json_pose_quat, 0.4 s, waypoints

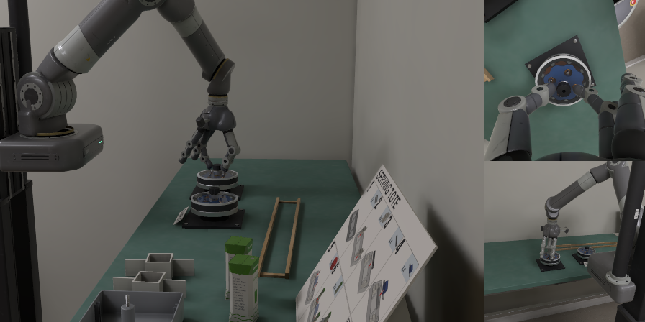R 479 235 95, -3 1 -100, -86 52 3, 32, tips 0 -29 175, 30 108 170, 0 27 178, -30 107 170. Base. Camera 640 -1629 519, -5 97 -22, 100 5 0
{"arm": {"position": [0.479, 0.235, 0.095], "rotation": [0.010, 0.491, -0.871, -0.012], "gripper": 0.032, "thumb": [0.000, -0.029, 0.175], "index": [0.030, 0.108, 0.170], "middle": [0.000, 0.027, 0.178], "ring": [-0.030, 0.107, 0.170]}, "base": [0.000, 0.000, 0.000]}

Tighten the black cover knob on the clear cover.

{"arm": {"rotation": [0.011, 0.798, -0.603, -0.005], "gripper": 0.034, "index": [0.030, 0.124, 0.157], "ring": [-0.030, 0.123, 0.158]}}
